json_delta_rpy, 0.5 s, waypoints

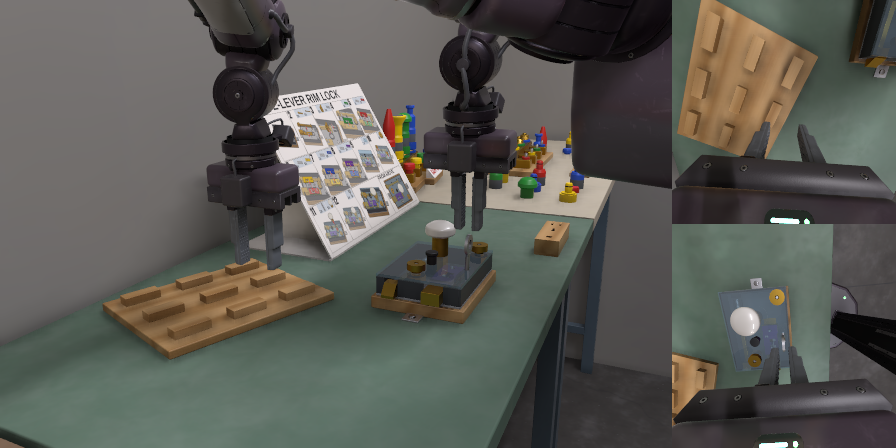R 303 52 972, 2 -6 -100, -92 -38 0, 13. L 446 297 943, 0 -1 -100, -93 -37 1, 39. Base. Camera -214 708 1208, 74 -61 -28, -64 -77 -2

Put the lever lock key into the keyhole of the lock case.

{"right": {"position": {"x": -19.2, "y": -75.1, "z": 74.6}, "rotation": {"roll": 3.0, "pitch": 1.0, "yaw": -0.1}, "grip": 0.48}, "left": {"position": {"x": -0.4, "y": -0.5, "z": 0.4}}, "base": {"forward": -0.1, "left": 0.0, "turn_left": 0.0}}
